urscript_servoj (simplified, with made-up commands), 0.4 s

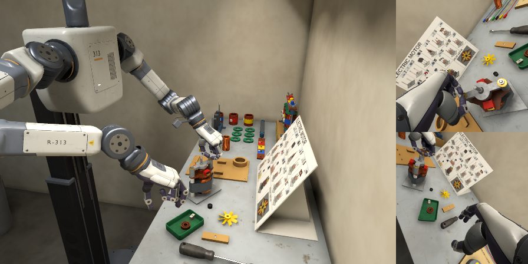R joints 40 82 -63 123 60 -41 19, 440 -304 196, -2 -2 -100, 87 50 -3, 54, tips 15 12 124, 24 82 126, 6 81 126, -10 40 66, -21 39 59. L joints 29 27 -54 112 14 -79 37, 493 67 133, 2 7 -100, -94 34 0, 0, tips 18 -36 105, 18 -57 108, 7 -43 69, -10 -40 62, -21 -39 56. Torso joints 905. Base. Camera 668 -846 644, -22 89 -39, 97 24 -1
right: servoj([0.7054, 1.4225, -1.0990, 2.1508, 1.0524, -0.7216, 0.3259])
right: rq_move(111)
right: set_thumb([0.015, 0.012, 0.124])
right: set_index([0.024, 0.082, 0.126])
right: set_middle([0.006, 0.081, 0.126])
right: set_ring([-0.010, 0.040, 0.066])
right: set_little([-0.021, 0.039, 0.059])
left: servoj([0.4994, 0.4750, -0.9349, 1.9630, 0.2476, -1.3764, 0.6540])
left: rq_move(255)
left: set_thumb([0.018, -0.036, 0.105])
left: set_index([0.018, -0.057, 0.108])
left: set_middle([0.007, -0.043, 0.069])
left: set_ring([-0.010, -0.040, 0.062])
left: set_little([-0.021, -0.039, 0.056])
set_torso([0.905])
set_base([0.000, 0.000, 0.0000])

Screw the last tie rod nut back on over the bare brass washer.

right: servoj([0.7054, 1.4234, -1.0989, 2.1507, 1.0535, -0.7214, 0.3249])
right: set_thumb([0.015, 0.013, 0.124])
right: set_middle([0.006, 0.082, 0.126])
left: servoj([0.7073, 0.6413, -1.0534, 1.8071, 1.0284, -1.0023, -0.3033])
left: rq_move(254)
left: set_thumb([0.018, -0.042, 0.103])
left: set_index([0.020, -0.048, 0.104])
left: set_middle([0.007, -0.043, 0.065])
left: set_ring([-0.010, -0.041, 0.057])
left: set_little([-0.020, -0.041, 0.054])
set_base([0.000, 0.000, 0.0003])
